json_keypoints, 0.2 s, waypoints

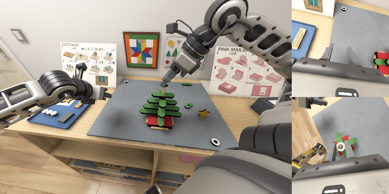R 343 -262 225, 40 30 -86, 60 -80 0, 27. L 524 -61 119, 53 -47 -70, -67 -74 0, 44. Base. Head -31 39. Camera 113 -44 403, 66 -40 -63, -52 -86 0
{"right": {"points": [294.9, -298.2, 328.9, 329.4, -243.5, 225.1, 357.1, -280.9, 225.1]}, "left": {"points": [460.6, -4.6, 203.4, 502.8, -85.1, 118.8, 545.3, -37.7, 118.8]}, "base": [0.0, 0.0, 0.000], "head": [-0.542, 0.686]}

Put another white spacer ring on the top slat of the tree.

{"right": {"points": [294.8, -298.3, 322.0, 336.8, -253.7, 218.2, 349.5, -270.9, 218.2]}}
